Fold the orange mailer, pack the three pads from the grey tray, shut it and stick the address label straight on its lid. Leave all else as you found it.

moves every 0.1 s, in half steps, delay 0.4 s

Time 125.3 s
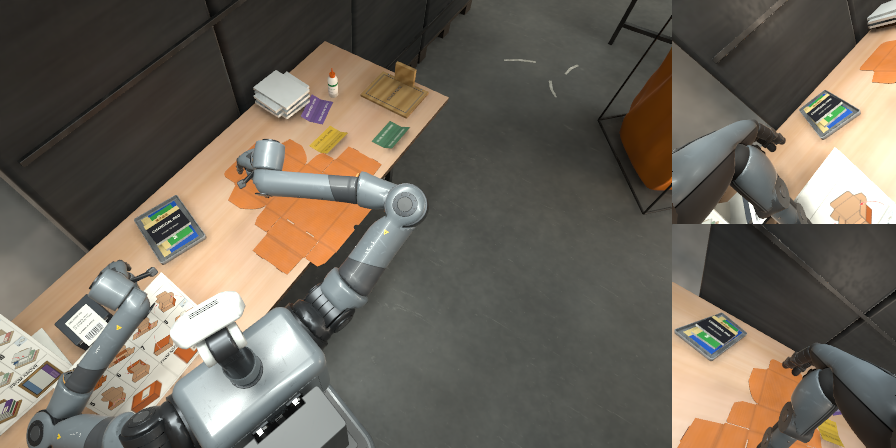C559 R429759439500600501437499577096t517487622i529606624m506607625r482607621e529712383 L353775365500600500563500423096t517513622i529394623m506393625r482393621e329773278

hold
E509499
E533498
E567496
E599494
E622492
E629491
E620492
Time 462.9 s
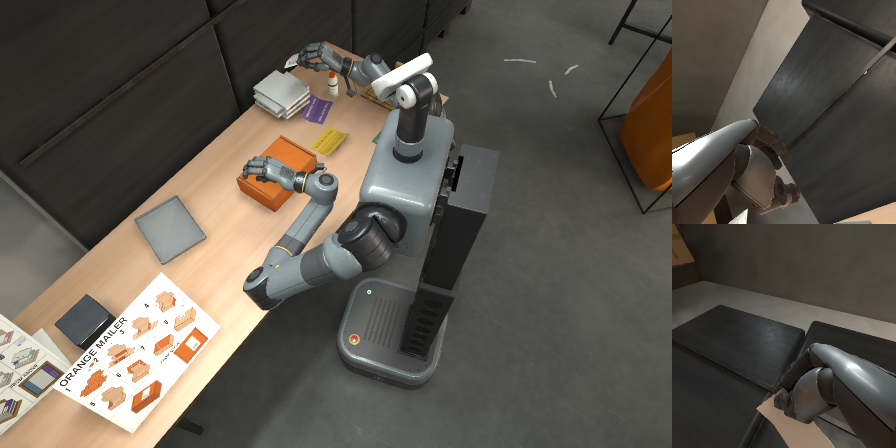C559 R463755561404524514476403503000t517542623i524553625m506552624r487551621e572787491 L429766454416550521549587488031t517477624i526429625m506430625r485429621e443760359

B500500459
B500500466
R499500497 B500500474
R496500499 B500500481
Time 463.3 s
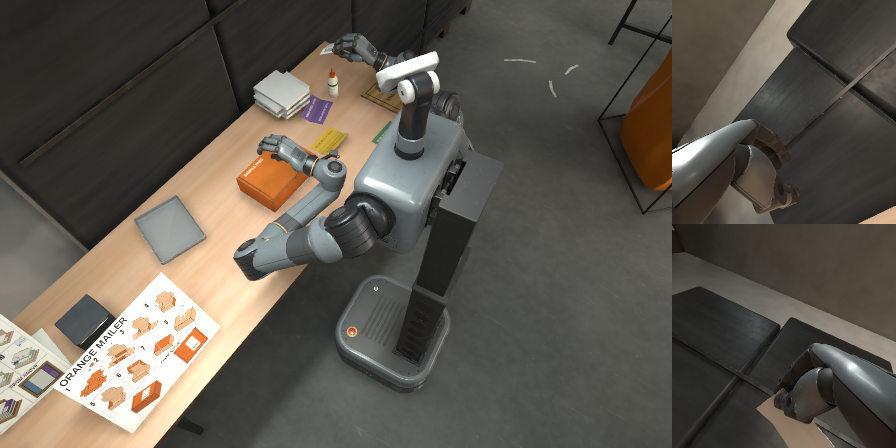C559 R492755573408524532477403507000t517542623i524553625m506552624r487551621e586787484 L439766474421550536546587479031t517477624i526429625m506430625r485429621e435760378

L499500497 B500500488
R496498499e507496504
hold
hold
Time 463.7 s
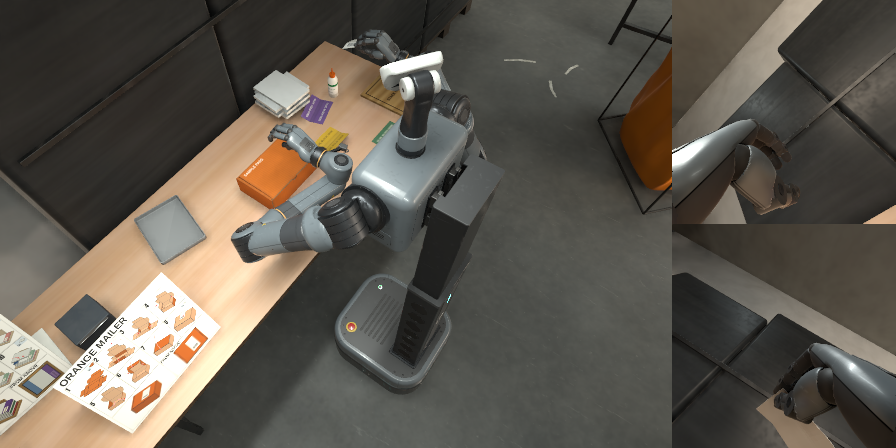C559 R510755577412524541478403510000t517542623i524553625m506552624r487551621e594787479 L446766485426550544543587474031t517477624i526429625m506430625r485429621e433760390

hold
hold
hold
Rt504524489r500496498
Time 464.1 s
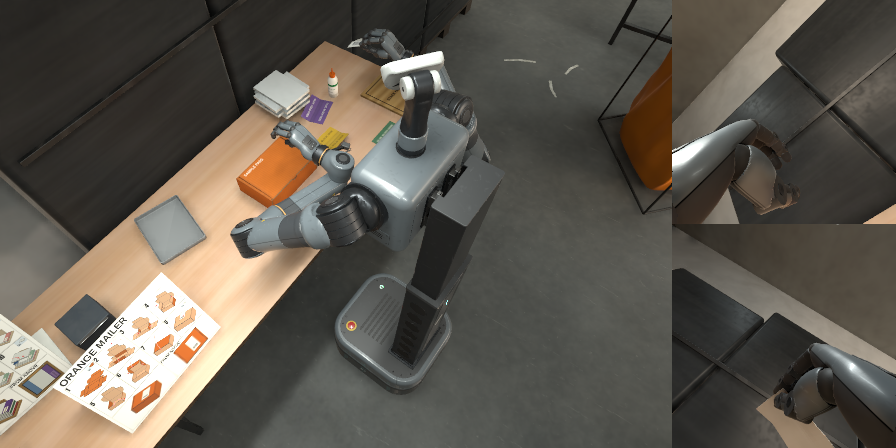C559 R513755578413524543478403510000t517542623i524553625m506552624r487551621e596786478 L448766487427550546542587473031t517477624i526429625m506430625r485429621e432760392

hold
hold
hold
hold
E508500
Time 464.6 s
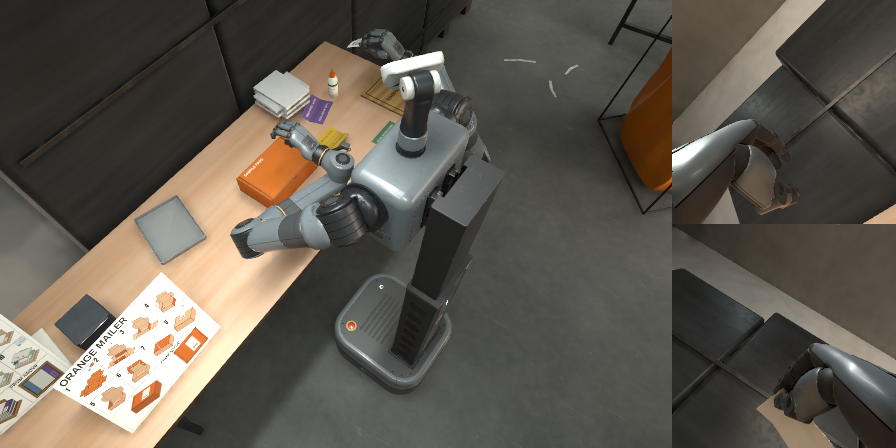C559 R512755578413524543478403510000t517542623i524553625m506552624r487550621e596786478 L448766486427550546543587473031t517477624i526429625m506430625r485429621e432760392

E532500
E565500
E594500
E609500
E605500
E581500
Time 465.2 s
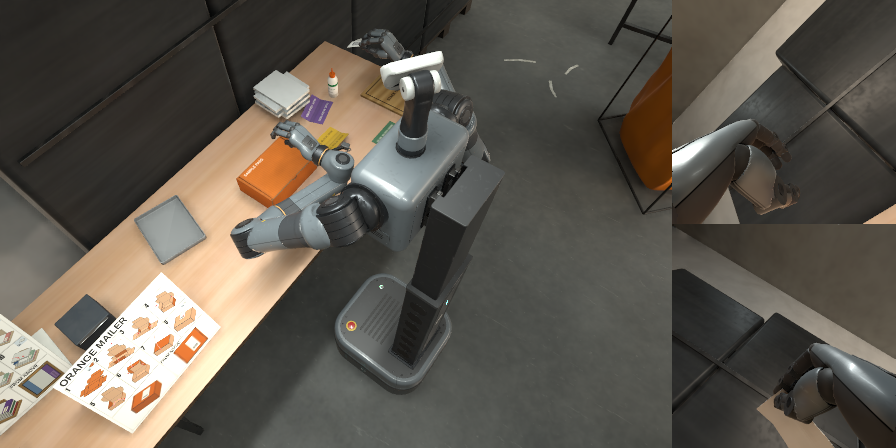C559 R512755578413524543478403510000t517541623i524553625m506552624r487550620e596786478 L448766486427550546543587473031t517477624i526429625m506430625r485429621e432760392

hold
hold
hold
hold
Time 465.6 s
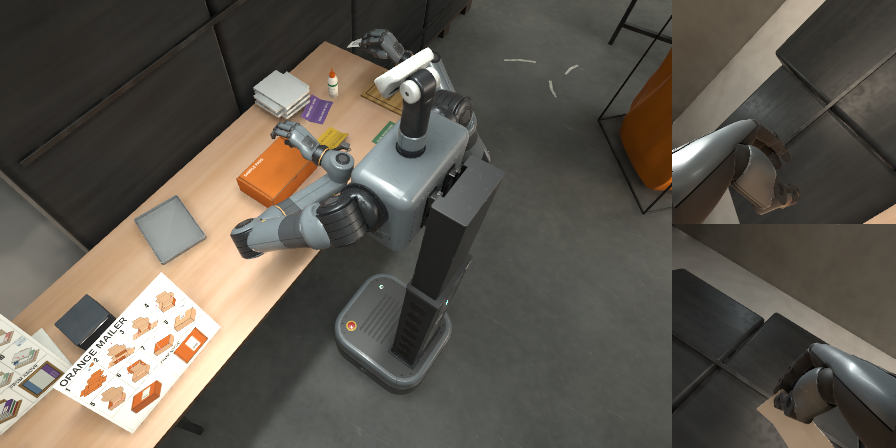C559 R512755578413524543478403510000t517541623i524553625m506552624r487550620e596786478 L448766486427550546543587473031t517477624i526429625m506430625r485429621e432760392

hold
hold
hold
R487502490497494500500
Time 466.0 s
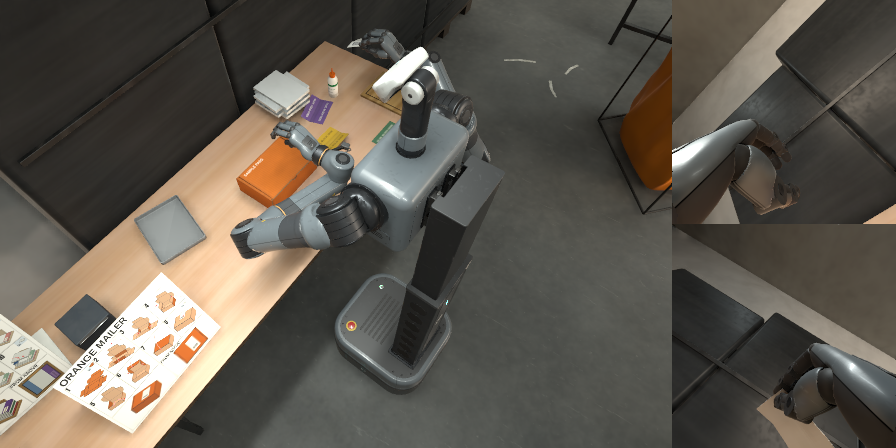C559 R512755578413524543478403510000t517541623i524553625m506552624r487550620e596786478 L448766486427550546543587473031t517477624i526429625m506430625r485429621e432760392

R470504478494486502500
R453508466490478503500
R441510457487474503500
R432510452487470503500e496496521
R429512449484468502500e494496525
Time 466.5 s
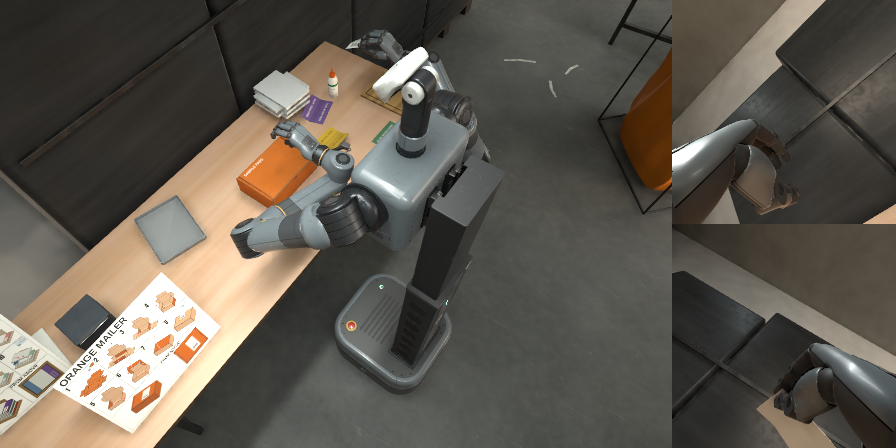C559 R510755576412525540478403511000t517541623i524553625m506552624r487550620e596786479 L448766486427550546542587473031t517477624i526429625m506430625r485429621e432760392

R429514449484468502500e487500525
R428512447485468504500e480502526
R431514447485468504500
R434514448486466501500
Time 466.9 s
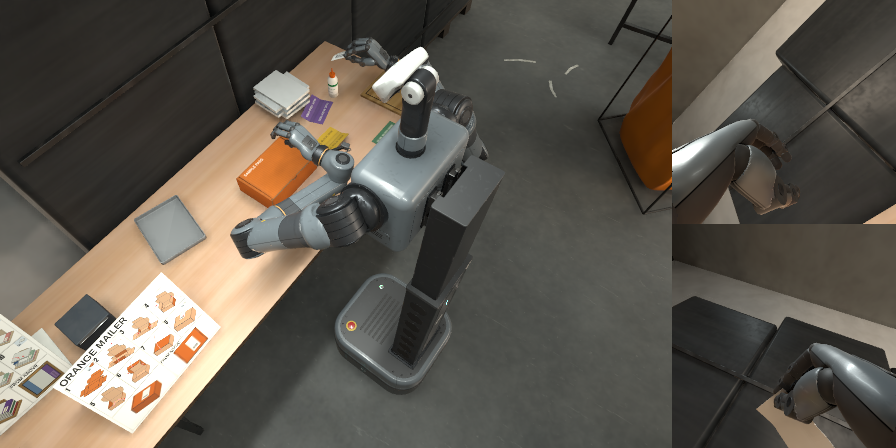C559 R499757568406525522478404515000t517541623i524553625m506552624r487550620e595786482 L448766486427550546543587473031t517477624i526429625m506430625r485429621e432760392

R436516451484466502500
R439516451484468502500
R442516452484468502500e463502524
R445518452485468504500e463500524
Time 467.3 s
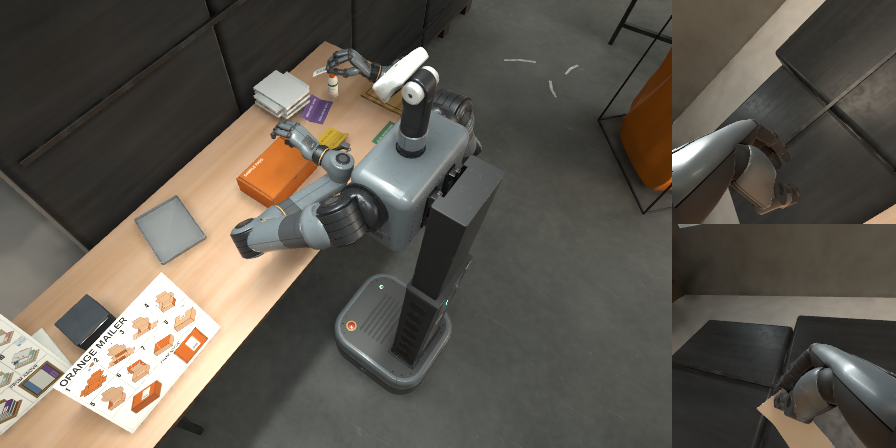C559 R482761554403524492475405521000t517541623i524553625m506552624r487550620e590786487 L448766486427550546543587473031t517477624i526429625m506430625r485429621e432760392

R447518452487468503500e458502520
R450520453486468501500e454502516
R452520451484468502500e451502515
R453520453484468502500e448500515
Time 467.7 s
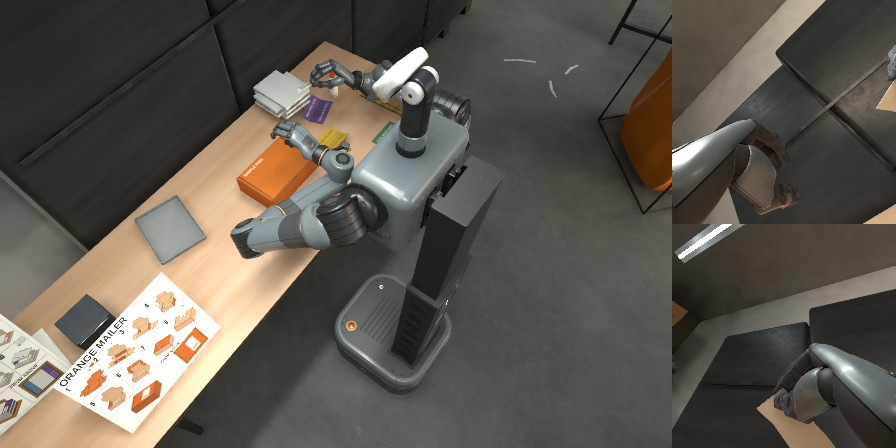C559 R470764544407520469472407525000t517541623i524553625m506552624r487550620e582787492 L448766486427550546543587473031t517477624i526429625m506430625r485429621e432760392

R453520453484468502500e445498515
R453522453487468503500
R451522447487468503500
R449520441487472503500
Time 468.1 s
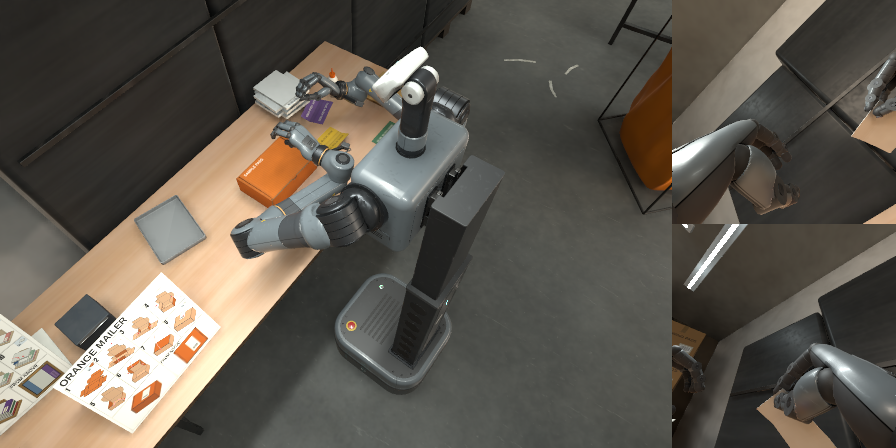C559 R458768531419512443467410528000t517541623i524553625m506552624r487550620e572788496 L448766486427550546543587473031t517477624i526429625m506430625r485429621e432760392

R450516435490480500500
R456512438494490499500
R469506451e483504488
R480502468e493502495
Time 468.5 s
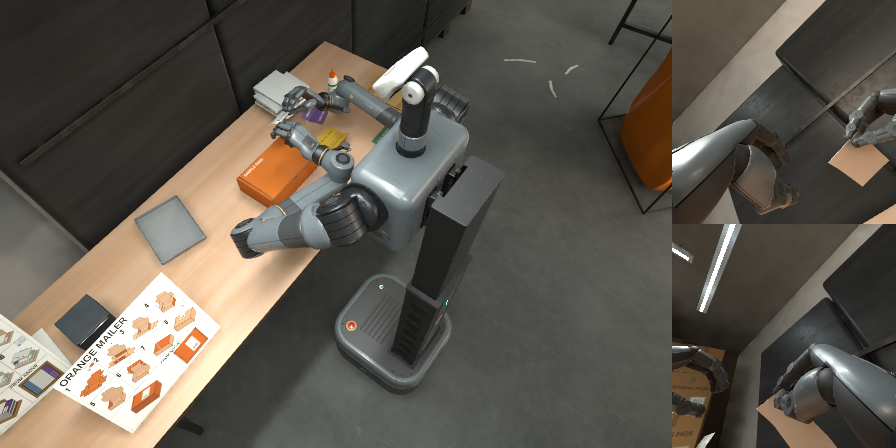C559 R448773519435503424462412529000t517541623i524553625m506552624r487550620e559787498 L448766486427550546543587473031t517477624i526429625m506430625r485429621e432760392

R492500486
L501500502
hold
hold
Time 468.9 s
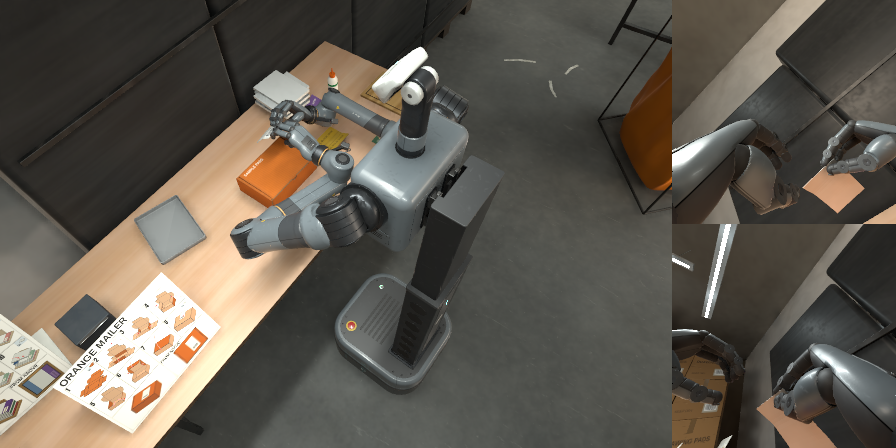C559 R440775508440500420460413530000t517541623i524553625m506552624r487550620e551788495 L448766486427550546543587473031t517477624i526429625m506430625r485429621e432760392

L488508507500500497500e505512491
L474516518501502492500e511520481
L463524527501502489500
L456528532501502489500
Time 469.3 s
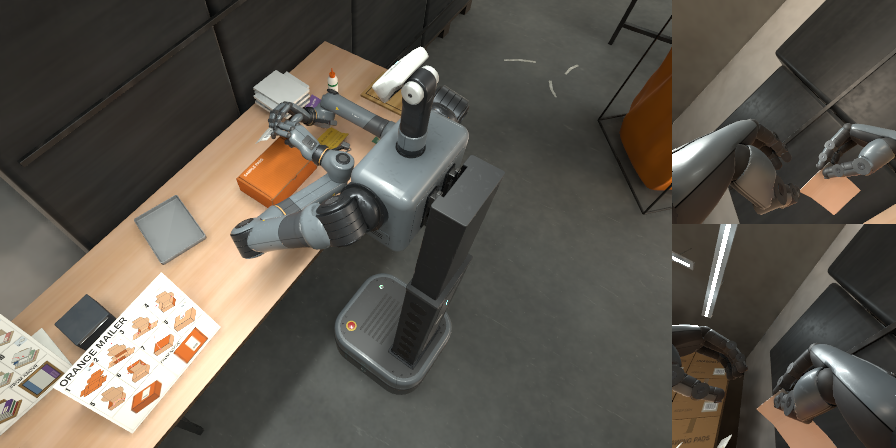C559 R439775506440500420460413530000t517541623i524553625m506552624r487550620e551788495 L448766487427550546543587473031t517477624i526429625m506430625r485429621e432760392

L459528529501502492500
L469524522t500497500i500504500m500503500r500503500
L477518516t500496499i500503499m500501499r500505500
R500500497 L481514512t501487497i499508498m500504499
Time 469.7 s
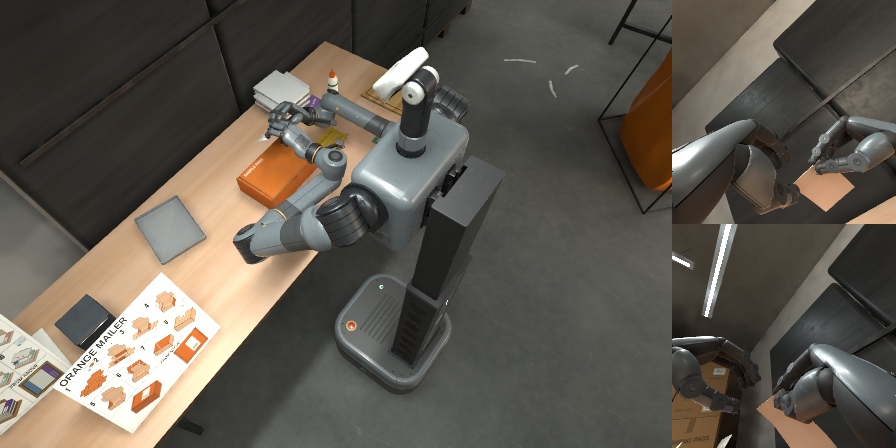C559 R439775506440500420460413530000t517541623i524553625m506552624r487550620e551788495 L442770491430554547547584474031t517477624i526429625m506430625r485429621e434763390

L489508506t500499500i500501500m500501500
R500500500 Lt500492498i500505499m500503499
Lt499504502i500499501m500501501
Rt503525489m500494497r500497499 Lt500499500i500501500m500501500r500504500
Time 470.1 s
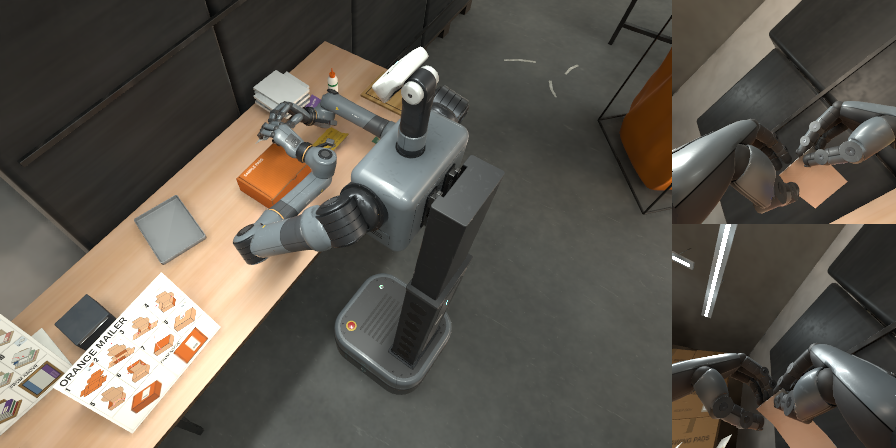C559 R439775506440500420460413530000t517541623i524553625m506552624r487550620e551788495 L435775496432556547549583474025t517474623i525433624m506431624r486433621e434763389

Lt501491498i500505499m500503500r500505500
Lt500498500i500503500m500504500
Lt499499501i500503500m500504500r500506500
Lt499502502i500501501m500504500r500505500
Lt500499501i500503501m500505500r501506500
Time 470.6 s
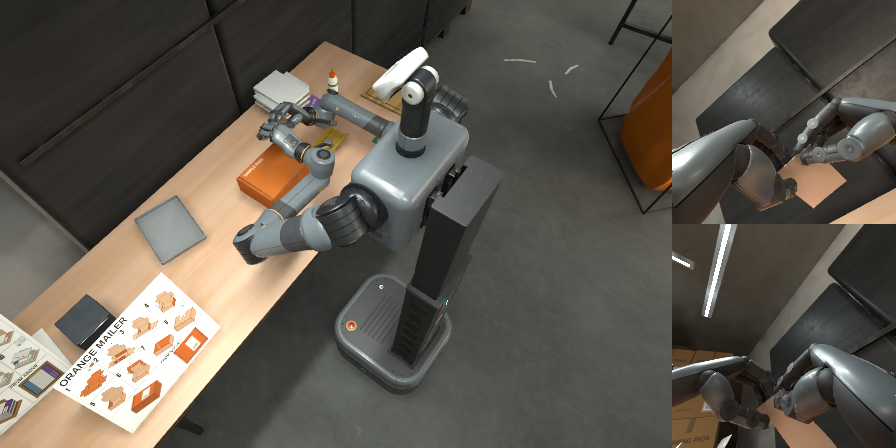C559 R439775506440500420460413530000t517541623i524553625m506552624r487550620e551788495 L434776496432556548549583474019t517470623i525435624m506434625r486435621e434763389

Lt500496500i500504500r501506500
Lt500495500i500505500m500504500r500505500
Lt500495500i499506500m500505500
Lt500496500m500505500
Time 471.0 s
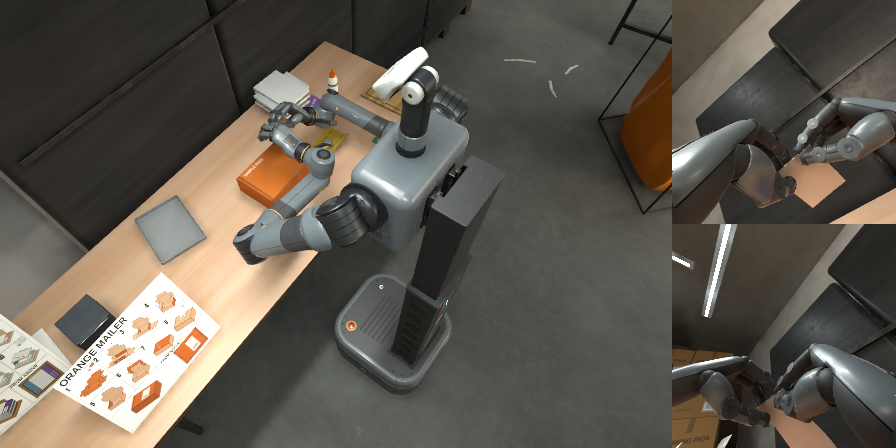C559 R439775506440500420460413530000t517542623i524553625m506552624r487550621e551788495 L434776496432556548549583474012t517467623i525439624m506438624r486441621e434763389

Lt500495500i500505500m500505500
Lt501493497i500505498m500501499r500503500
Lt502482493i499511495m500503498
Lt504472486i499517491m500506495
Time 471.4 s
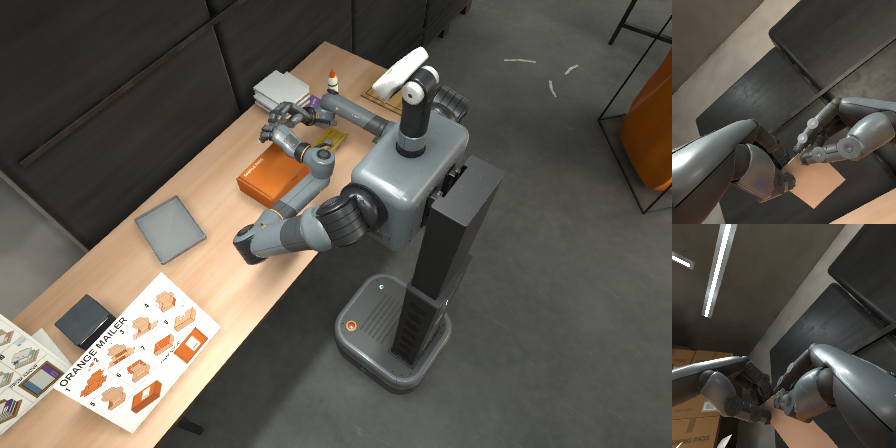C559 R439775506440500420460413530000t517542623i524553625m506552624r487550621e551788495 L434776496432556548549583474002t517462624i524444625m506444624r487448621e434763389

Lm500507496
Lt504474487i499518492m500508496r500501500
Lt504475488
Rt503519492i499485493m500495498
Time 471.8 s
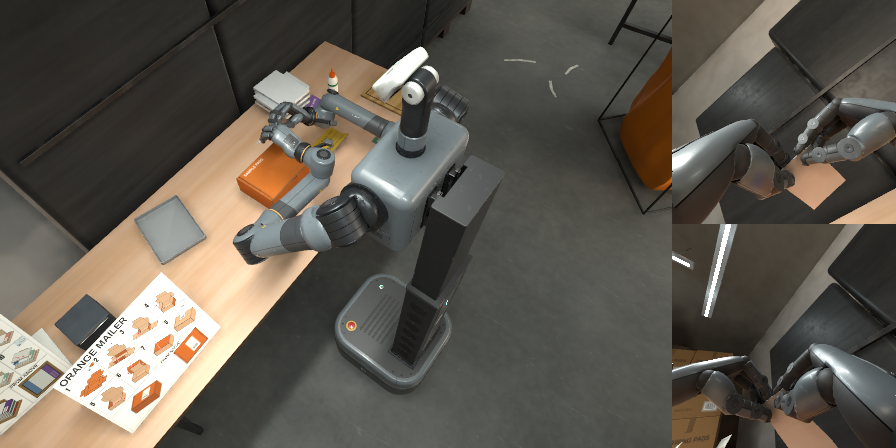C559 R439775506440500420460413530000t517542623i524553625m506552624r487550621e551788495 L434776496432556548549583474000t517461624i524446625m506446625r487449621e434763389

Rt501507498i500495498m500498499r500499500
Rt500499500i500501500m500501500r500501500
Rt500499500i500501500m500502500r500502500
Rt500498500i500502500m500503500r500503500
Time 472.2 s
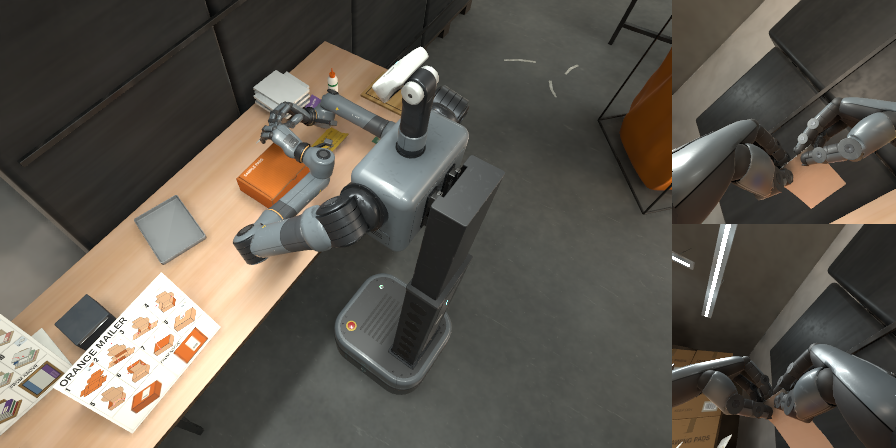C559 R439775506440500420460414530000t517541623i524553625m506552624r487550621e551788495 L434776496432556548549583474000t517457622i524446625m506446624r487451621e434763389

Rt500499500i500502500m500503500r500503500 Lt504479491m500507497
Rt500496500i501506500m500506500r499507500 Lt503485494i499514494m500505498
Rt500489499i501511499m500511500r499513500
Rt499482499i501514500m500512500r499511500
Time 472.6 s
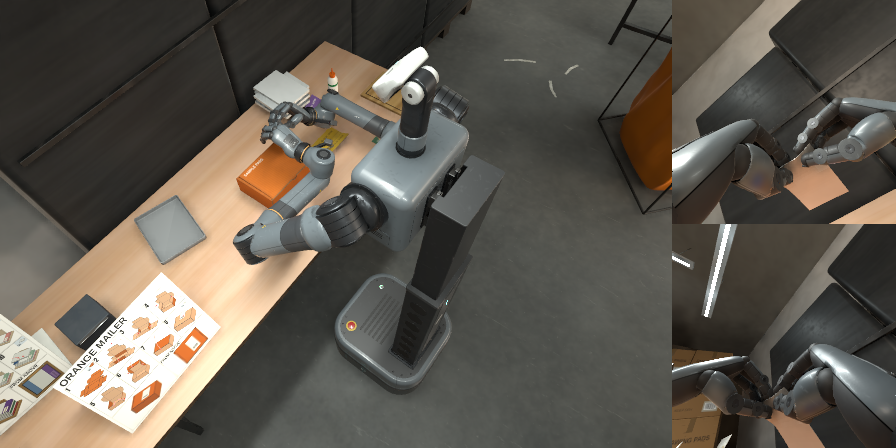C559 R439775506440500420460414530000t517540624i524555625m506552624r487550621e551788495 L434776496432556548549583474000t516457622i524446625m506447624r487452621e434763389

Rt499483498i501510500m500511500r499509500 Lt503484493
Rt499486498r499508500
hold
Rt499495500 Lt503481492i499514494m500506497
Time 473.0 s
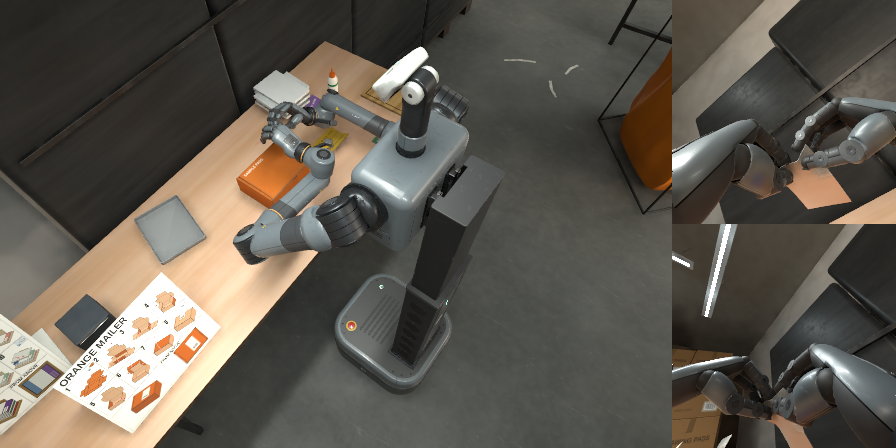C559 R439775506440500420460413530010t517534624i525561625m506559624r486558621e551788495 L434776496432556547549583474000t517457623i524447625m506447624r487452621e434763389

Rt499498500 Lt504478490i499515493m500507497
R504502505t499500501 Lt504475488i499517492m500507496
R510502513t499502501
R517502522t499503501
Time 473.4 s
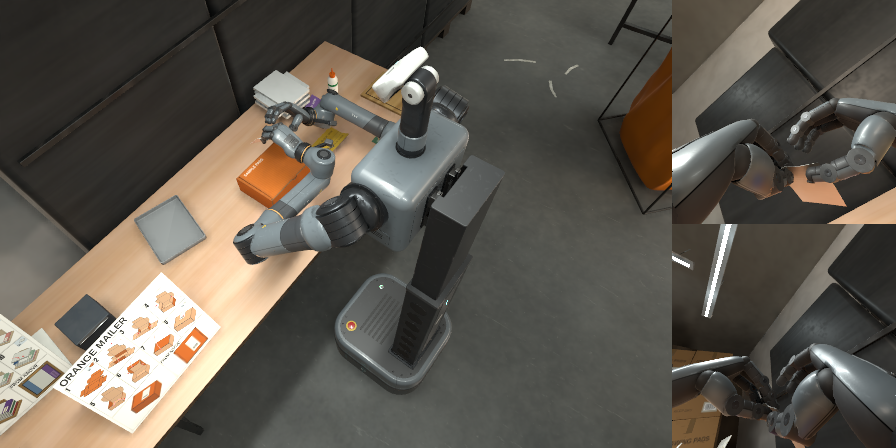C559 R439775506440500420460413530036t517517622i526570625m506570624r485570621e551788495 L435776496432556548549583473000t517458623i524447625m506447624r487452621e434763390

R526502533t499503501 Lm500507497
R532504541t499503500
R534504547 Lt503474487
R533504545t500503500
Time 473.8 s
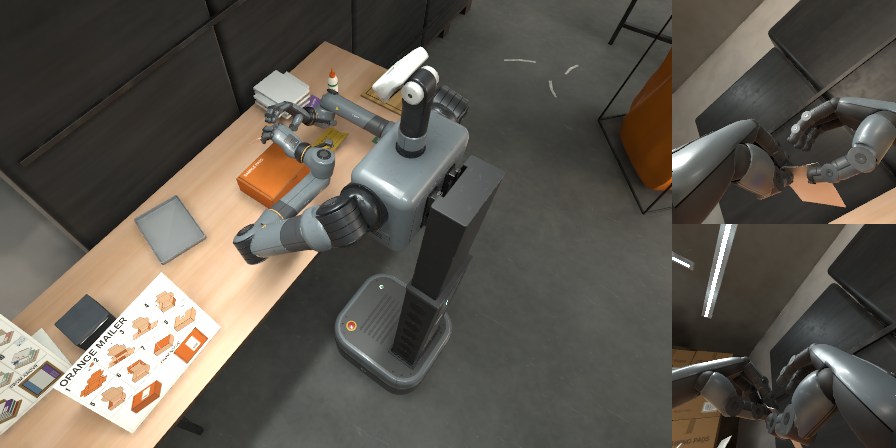C559 R439775506440500420460413530037t517517622i526570625m506570624r485571621e551788495 L435776496432556548549583473000t517457623i524448624m506447623r487452621e434763390

R521500527 Lt504481492i499512495m500505498
R514500517 Lt505484493
R506500508
Lm500506497
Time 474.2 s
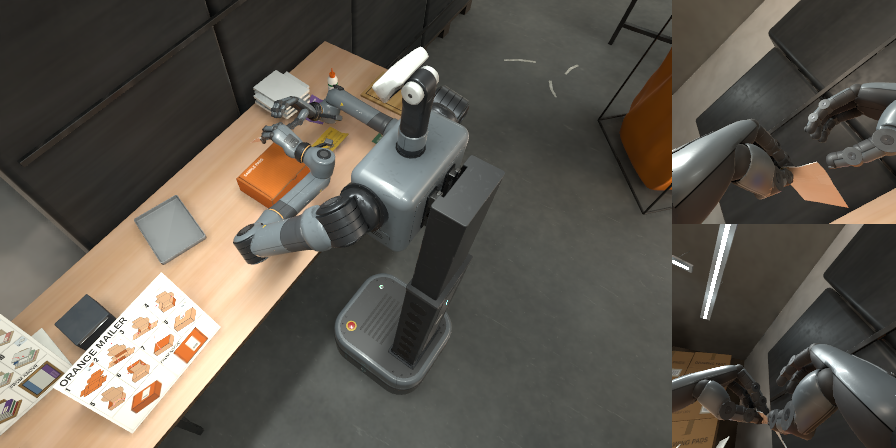C559 R444775512440500420460414531033t516521624i526570625m506570624r485571621e553787497 L435776496432556547549583474000t516457623i524448624m506447624r487452621e434763389

hold
hold
R502502499496504498500 L502496499512494493500
R502506499493510495500 L500494497523488487500e513516510
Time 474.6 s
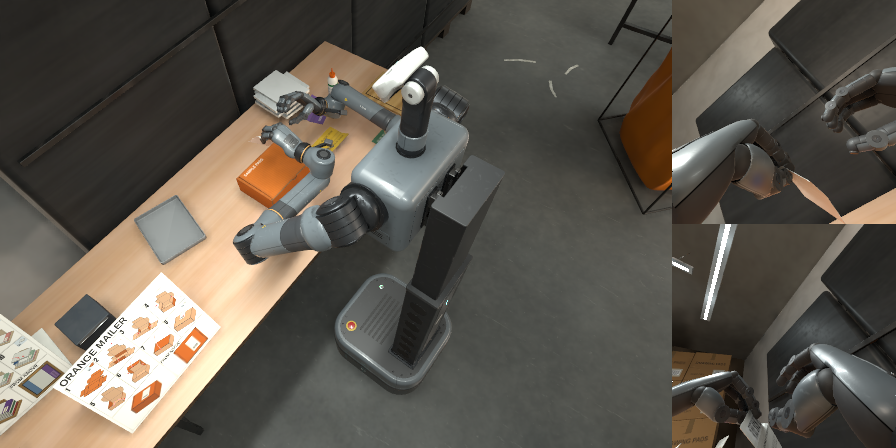C559 R448775518440500420460414530031t516523624i526570625m506570624r485571621e555787499 L434776496432556548549583474000t516456622i524448625m506447624r487452621e434763389

R502510499492512493500 L502492496525486486500
R500510497492512493500 L502492496525486486500
R500510497491512495500 L502492496527486486500
R500508497491512495500 L500492497527484486500t506483493
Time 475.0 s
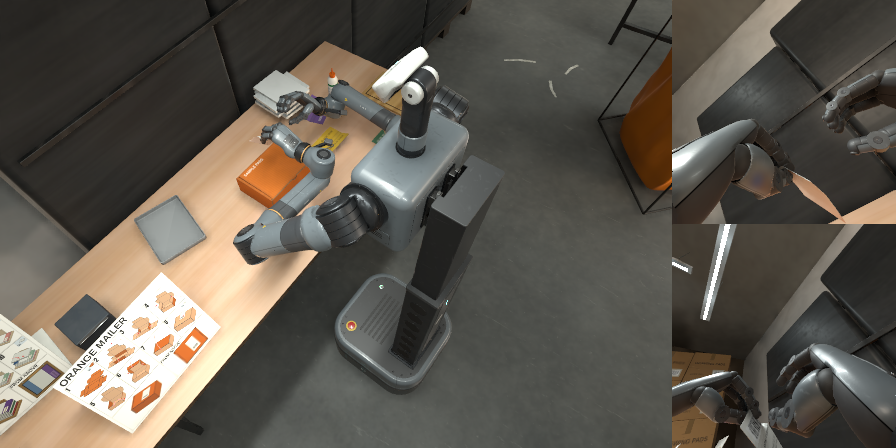C559 R448775518440500420460414530031t516523624i526570625m506570624r485571621e555787498 L434776496432556548550583475000t516457622i524448625m506447624r487452621e434764390

R500510497492512493500 L500492497526484485500
R500510497492514493500e522506483 L502492496526486487500
R500508497492514496500 L502494496526486487500
R502508499493512495500 L500494497525486486500e536530507
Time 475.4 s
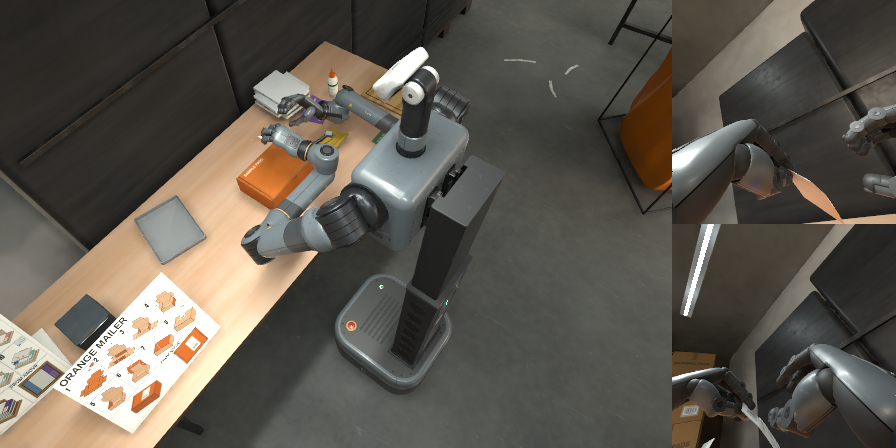C559 R448777518433499426459418539031t517523624i526570625m506570624r485571621e559789494 L435774496433554551561579496000t516457622i524448625m506447624r487452621e438768392

R502504499495506497500 L500496497514492492500
hold
L500498500501500502500
L498500501
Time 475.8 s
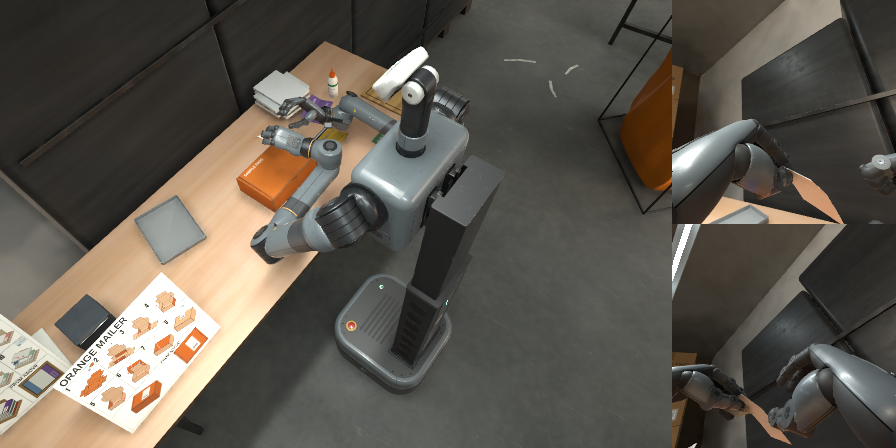C559 R447779518425497434460423549031t517523624i526570625m506570624r485571621e564791490 L435772495433550555568570521000t516457622i524448625m506447624r487452621e444773395

Lt507483493
R500500500
hold
L501498502
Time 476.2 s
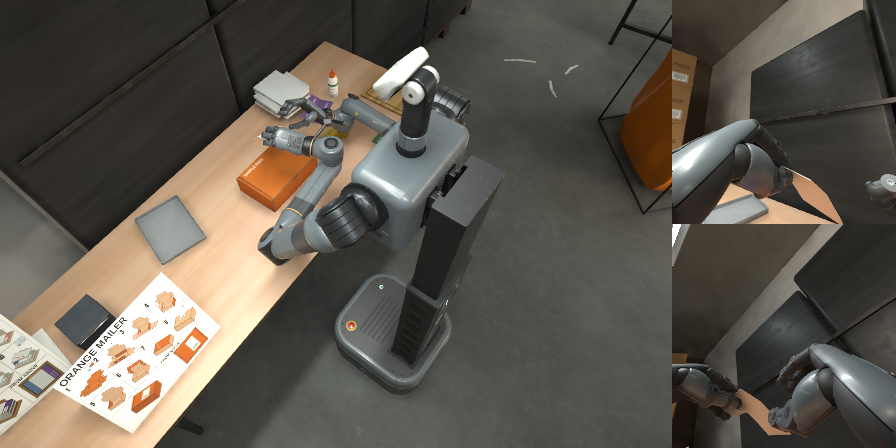C559 R448780518423496436460424552031t517523624i526570625m506570624r485571621e565791488 L435772494432549555570566528000t516457622i524448625m506447624r487452621e447776395

L502500503
hold
hold
hold
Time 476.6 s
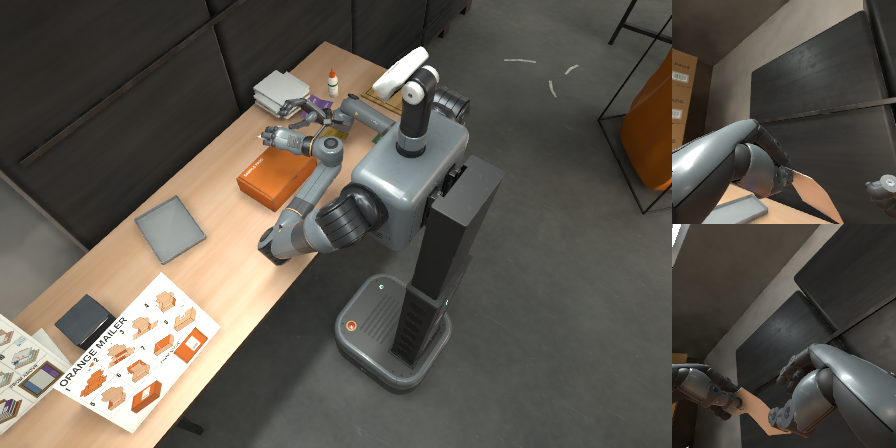C559 R448780518423496436460424552031t517523624i526570625m506570624r485571621e565791488 L435772495432548555570566528000t517457622i524447625m506447624r487452621e447776395

R489500489
R477500480
R472500477
R470498475
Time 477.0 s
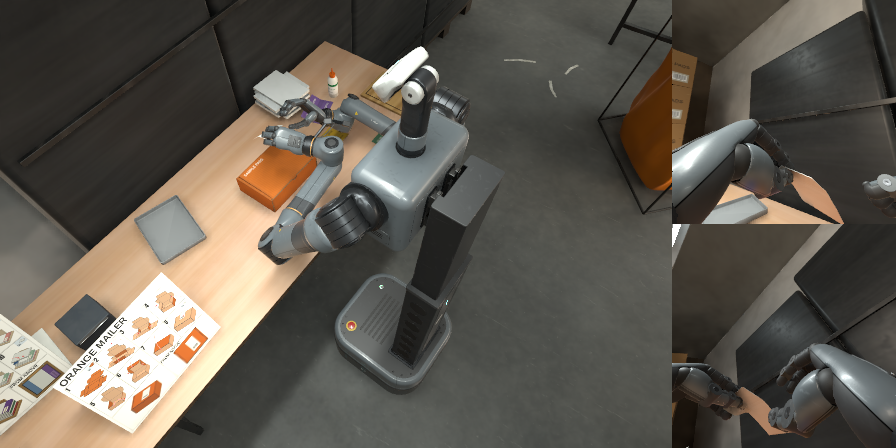C559 R448780518423496436460424552031t517523624i526570625m506570624r485571621e565791488 L435772495432548555570566528000t517457622i524447625m506447624r487452621e447776395

R473498475
R473500475t500504500i500497500m500498500r500498500
R476500478t500505500i500495500m500496500r500496500 Lt508483493i499513494
R481498482m500496500r500496500
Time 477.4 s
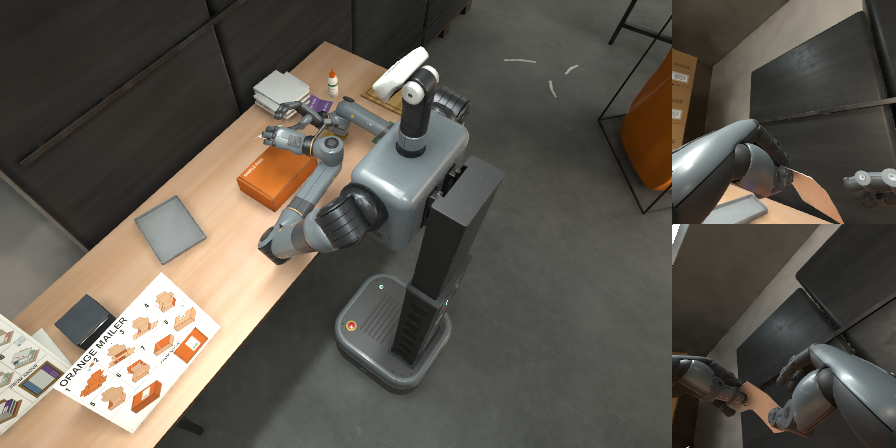C559 R444780515423496436460424552031t517523624i526570625m506570624r485571621e562792487 L435772495432548555570566528000t517457622i524447625m506447624r487452621e447776395

R489498489t501507498i500497499m500498499r500496500
Rt500501500i500499500m500499500r500499500
R500500500m500499500r500499500
Rt500500501i500499501m500499501r500498500
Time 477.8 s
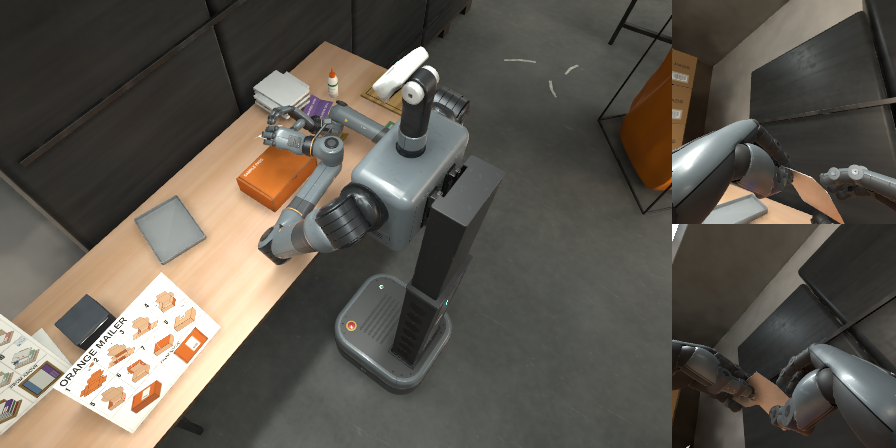C559 R437780509423496436460424552024t517527624i525567625m506568624r485568621e559792485 L435772495432548555570566528000t517457622i524447625m506447624r487452621e447776395

Rt500504500i500495500m500496500r500496500
Rt500506500i499494500m500496500r500496500
Rt500506500i499494500m500495500r500496500
Rt500505500i499494500m500496500r500496500
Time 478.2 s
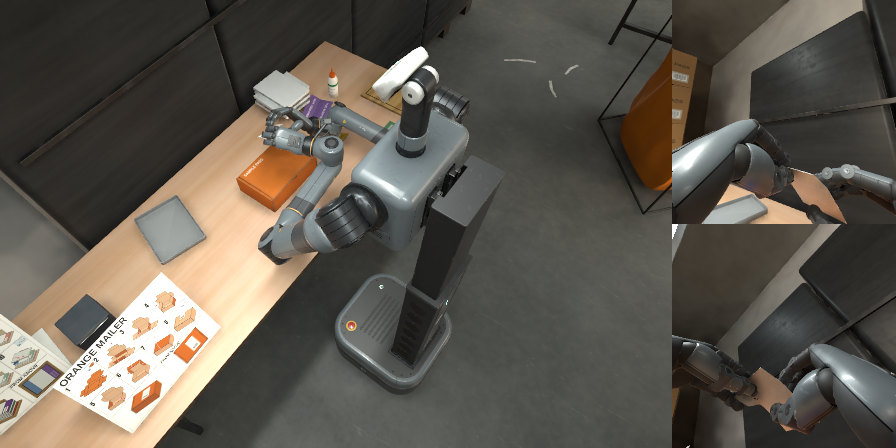C559 R436780508423496436460424552020t517529624i525566625m506566624r486566621e558792485 L435772495432548555570566528000t518457623i524447625m506448624r487452621e447776395

Rt500505500i499494500m500495500r500496500
Rt500505500i499493500m500495500r500495500
Rt500505499i500499499m500495500r500495500
Rt500500499m500495500r500495500
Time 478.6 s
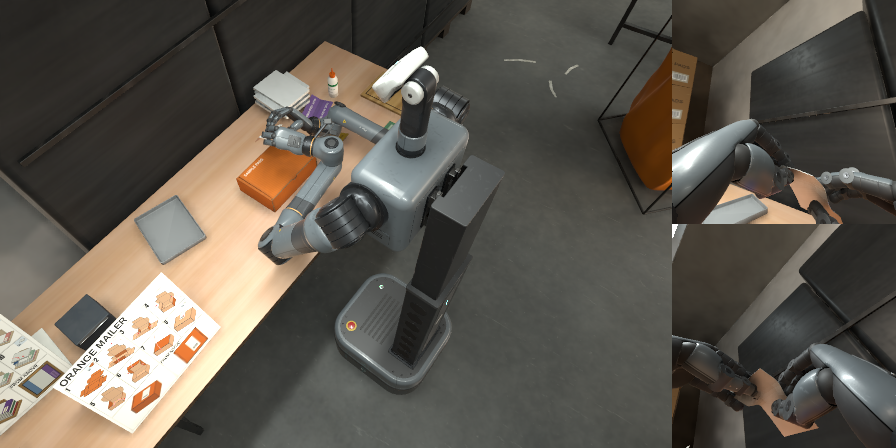C559 R436780508423496436460424552010t517534624i525560625m506562624r486562621e558792485 L435772495432548555570566528000t518457623i524447625m506448624r487452621e447776395

Rm500495500r500495500
Rt501511496i499489497m500499499r501493500
Rt503523492i499483495m500497497 L500498500
Rt504530487i498478492m500495496
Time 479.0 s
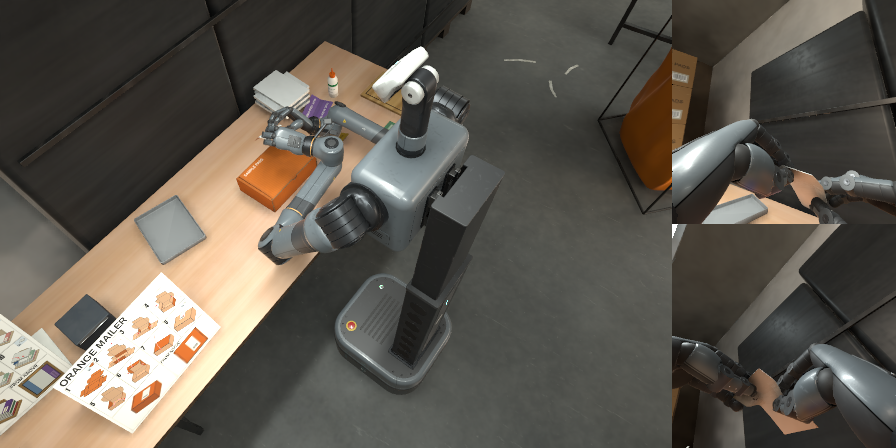C559 R436780508423496436460424552001t516538624i524557626m506555625r487556621e558792485 L435772495432548555570566528000t518457623i524447625m506448624r487452621e447776395

Rm500492495 Lt508481491i499515493m500506496
Rt505525488m500490495 Lt508478489i499516492
Lt509475487i499518491m500507496
Lt509476488
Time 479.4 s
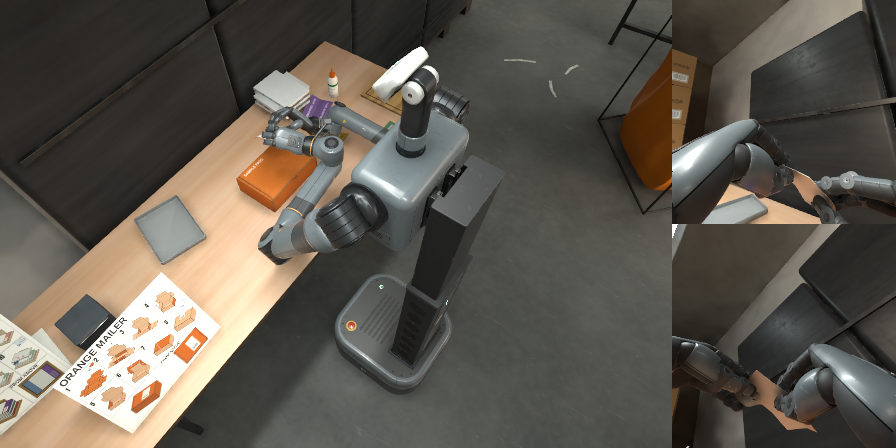C559 R436780508423496436460424552000t516542623i524555625m506555624r487549621e558792485 L435772495432548555570566528000t517457623i524447625m506448623r487452621e447776395

hold
hold
Lt505487495i499509496m500503498
Lt501500500i500501500m500501500
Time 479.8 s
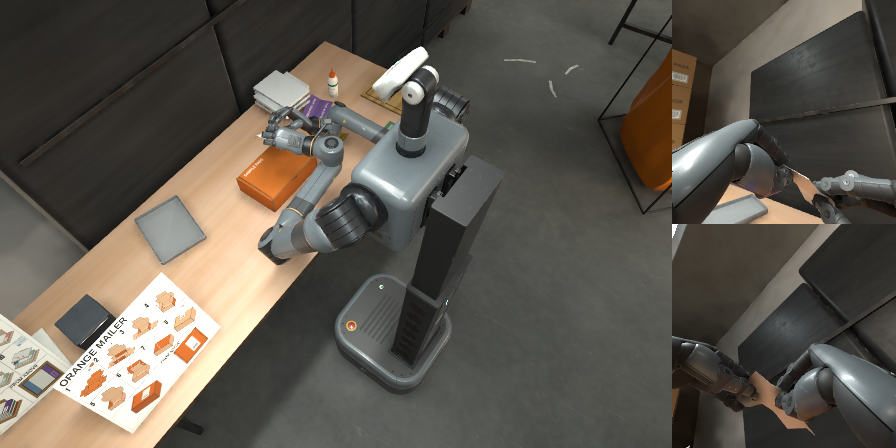C559 R436779508423496436460424552000t516543622i524554625m506555624r487548621e558792485 L435772495432549555570566528000t517456622i524448624m506448623r487452621e447776395

Lt500501500i500499500m500499500r500499500
Rt505522490i499482492m500492496 Lt501502500i500498500m500499500r500498500
Rt504516493i499486494m500493496 Lt501502500i500498500m500498500r500497500
Lt501502500i500497500m500497500r500496500
Lt501510501i501490500m500491500r499488500
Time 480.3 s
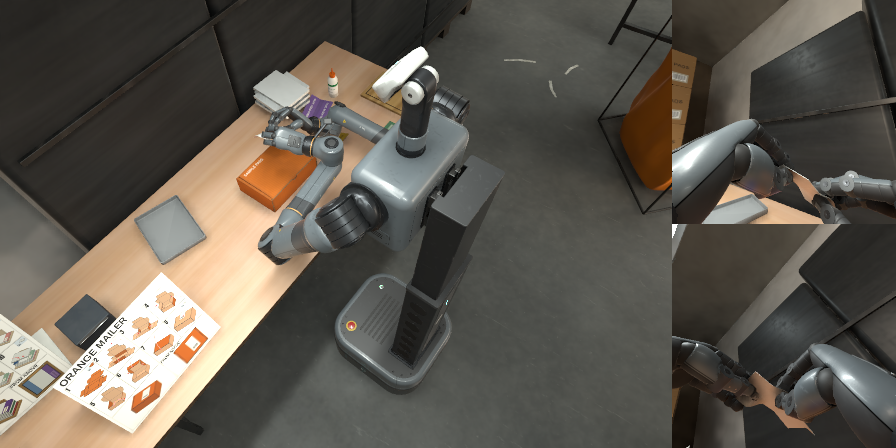C559 R436779508423496436460424552000t516543623i524554625m506555624r487548621e558792485 L435772495432548555570566528000t517457622i524447624m506448623r487452621e447776395

Rt504517493m500493497 Lt501514501i501489500m500489501
Lt500517501i501492500r499493499
Rt505519492m500492496 Lt500516501m500496501r499493500
Rt506522491i499486494m500490495 Lt499514501
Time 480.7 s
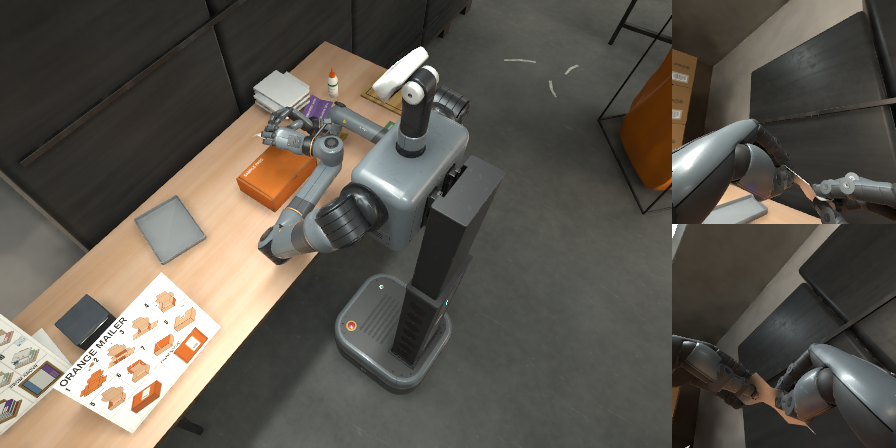C559 R436780508423496436460424552000t516543623i524553625m506555624r487548621e558792485 L435771495432548555570566528000t516459623i524445625m506445624r487450621e447776395

R499496498500500500500t506524489i499485493m500489494 Lt499512501
Rt507526488i499485493m500488494 Lt499516501i500495500m500495500r499494500
Rm500487493 Lt499516501
hold
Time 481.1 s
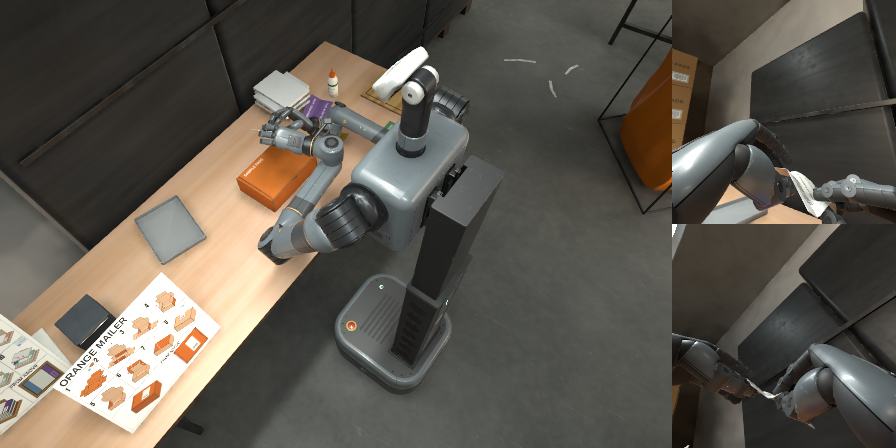C559 R436780508423497436460424552000t515542623i524551625m506556625r487548621e558792485 L435771495432548556570566528017t518468622i525434625m506435624r486439621e447776395

Lt498510500
L505500496t498503500e509510495
L516492488t497501500e520520490
L522486483496504501500t498497501e521522481
